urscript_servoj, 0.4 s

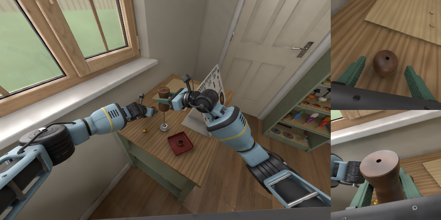R joints 66 20 -36 103 -128 52 -6, 608 -11 243, 57 75 -34, 79 -61 0, 46. L joints 93 18 -91 61 -137 29 41, 734 70 45, 70 -34 -63, -43 -90 0, 76. Torso joints 431. Base. Camera 183 -3 565, 72 -3 -69, -4 -100 0
servoj([1.1561, 0.3514, -0.6344, 1.7950, -2.2352, 0.9121, -0.0961]) # right
rq_move(148) # right
servoj([1.6185, 0.3139, -1.5805, 1.0609, -2.3914, 0.5007, 0.7223]) # left
rq_move(79) # left
set_torso([0.431])
set_base([0.000, 0.000, 0.0000])

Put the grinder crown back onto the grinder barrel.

servoj([1.0387, 0.3587, -0.6734, 1.7131, -2.2224, 0.7520, -0.2265]) # right
rq_move(171) # right
servoj([1.6045, 0.1897, -1.6106, 0.8189, -2.2587, 0.3994, 0.5848]) # left
rq_move(108) # left
set_base([0.000, 0.000, 0.0001])
